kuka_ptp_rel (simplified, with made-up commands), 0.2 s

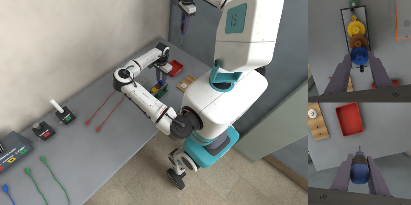R joints 117 33 -101 59 -73 105 -48, 560 -281 299, -1 -1 -100, 97 -26 0, 29. L joints 104 15 -103 95 -77 80 -5, 428 15 120, 0 0 -100, 99 12 -1, 37. Torso joints 385. Base. Camera -112 483 1006, 42 -32 -85, -62 -78 -2

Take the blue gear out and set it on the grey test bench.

R: PTP_REL {A1 -0.02, A2 -0.05, A3 0.00, A4 -0.07, A5 -0.01, A6 0.01, A7 -0.03}
R: GRIP(0.0)
L: PTP_REL {A1 -0.20, A2 0.11, A3 -0.21, A4 0.19, A5 -0.24, A6 -0.27, A7 0.08}
